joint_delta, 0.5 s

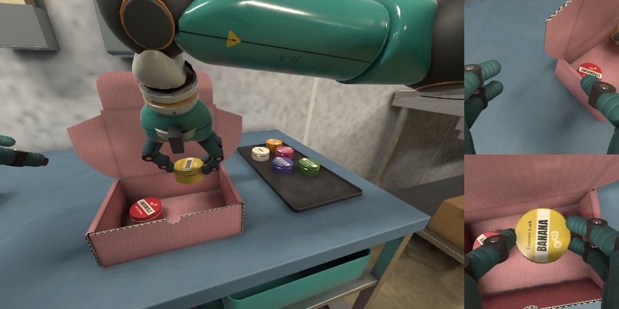R joints 78 33 -66 109 -138 98 2, 498 -34 105, 51 -7 -86, -13 -99 0, 46, tips 0 -32 145, 12 31 146, -12 32 146. L joints 30 68 -21 125 -119 43 -78, 499 196 159, 62 -54 -57, -65 -76 0, 79, tips 0 49 145, 12 -48 147, -12 -48 147. Torso joints 462. Base. Head -17 25. Camera 195 -27 262, 87 -26 -42, -29 -96 0

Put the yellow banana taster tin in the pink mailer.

R469483464436454432487485t500512497i500490498m500489498 Lt500500500i500500500m500500500 B500500500
